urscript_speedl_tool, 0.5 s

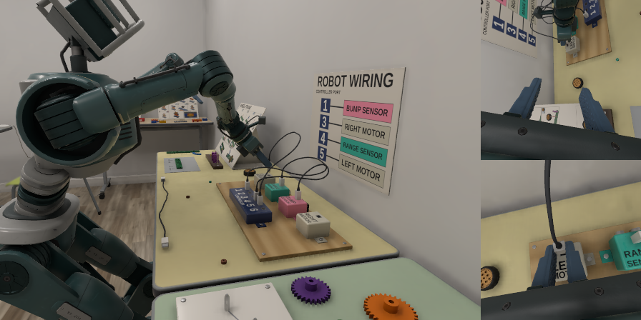R 94 264 1036, 64 75 18, 27 0 -96, 15. L -138 38 1239, 65 62 -45, -67 74 5, 56. Base. Camera 359, 0 24 97, 100 -1 0

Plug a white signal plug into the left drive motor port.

speedl(in_tool([-0.014, 0.000, 0.012, 0.01, 0.02, 0.01]), a=5) # right
rq_move(255) # right
speedl(in_tool([0.000, 0.000, 0.000, 0.00, 0.00, 0.00]), a=5) # left
rq_move(126) # left
set_base([0.000, 0.000, 0.000])
